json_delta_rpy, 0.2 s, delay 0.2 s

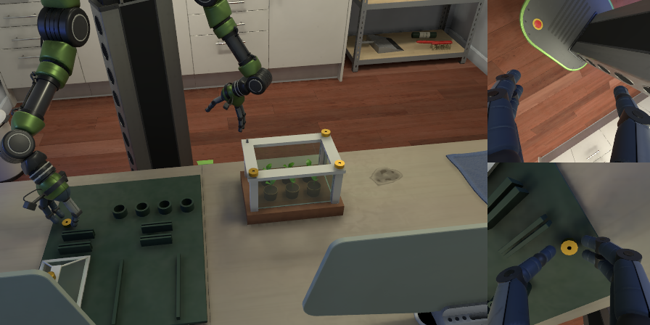R 370 -442 785, 0 0 -100, -82 -57 0, 36, tips 0 -27 146, 12 26 147, -12 26 147. L 78 217 704, -28 -19 -94, -77 -53 34, 126, tips 0 75 145, 12 -74 147, -12 -74 147. Base. Camera 1343 -454 1640, -67 40 -63, 53 85 -3

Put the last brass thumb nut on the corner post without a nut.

{}
